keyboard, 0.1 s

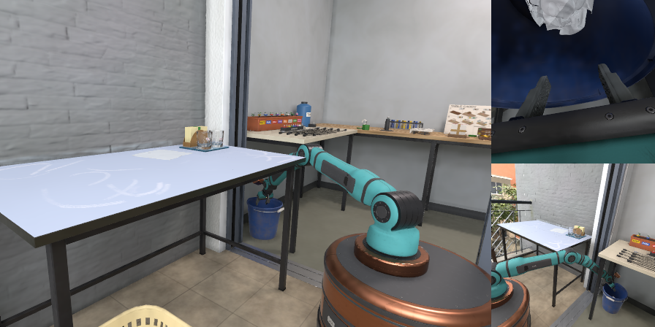R 152 750 2146, -21 82 53, -93 0 -37, 70. Base. Camera 1015, 1 20 98, 100 -4 0

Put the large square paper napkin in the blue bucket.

> a1 r1 w1
